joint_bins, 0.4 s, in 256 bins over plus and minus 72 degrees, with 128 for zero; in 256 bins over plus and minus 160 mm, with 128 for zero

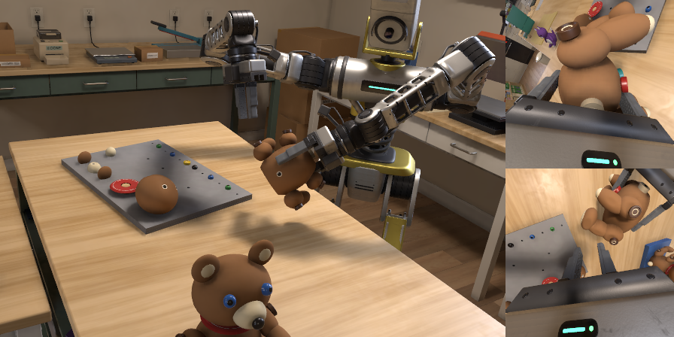R joints 113 62 -87 94 -73 94 -108, 468 -293 249, 22 23 -95, 55 77 32, 29. L joints 122 -4 -138 79 -137 -14 33, 530 -168 154, 29 -78 -55, -70 23 -68, 98. Torso joints 358. Base. Camera 1607 17 625, -89 -22 -40, -28 96 8

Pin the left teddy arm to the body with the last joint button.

126 142 125 127 122 134 180 67 130 125 127 125 108 126 99 204 128 128 128 128
